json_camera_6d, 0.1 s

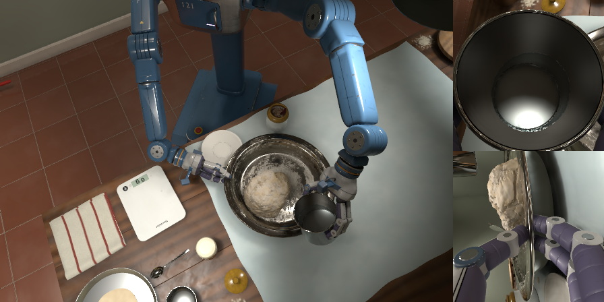R -2 84 1013, 92 38 3, -20 41 89, 0, tips 0 -7 145, 12 8 146, -12 6 146. L 234 170 787, -30 83 48, -52 -56 64, 94, tips 0 56 146, 12 -54 147, -12 -55 147. Camera 997, -5 -44 -90
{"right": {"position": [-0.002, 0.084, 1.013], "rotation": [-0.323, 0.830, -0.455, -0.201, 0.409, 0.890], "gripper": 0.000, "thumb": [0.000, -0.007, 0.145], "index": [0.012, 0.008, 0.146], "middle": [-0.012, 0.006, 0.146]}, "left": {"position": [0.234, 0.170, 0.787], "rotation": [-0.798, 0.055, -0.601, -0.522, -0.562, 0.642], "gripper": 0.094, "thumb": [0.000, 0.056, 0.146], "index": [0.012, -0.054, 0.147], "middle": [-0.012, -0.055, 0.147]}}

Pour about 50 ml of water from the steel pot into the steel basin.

{"right": {"position": [-0.003, 0.084, 1.014], "rotation": [-0.324, 0.830, -0.455, -0.203, 0.409, 0.890], "gripper": 0.000, "thumb": [0.000, 0.017, 0.130], "index": [0.012, -0.012, 0.135], "middle": [-0.012, -0.011, 0.136]}, "left": {"position": [0.233, 0.161, 0.791], "rotation": [-0.863, -0.047, -0.502, -0.384, -0.585, 0.714], "gripper": 0.079, "thumb": [0.000, 0.026, 0.144], "index": [0.012, -0.029, 0.146], "middle": [-0.012, -0.031, 0.147]}}
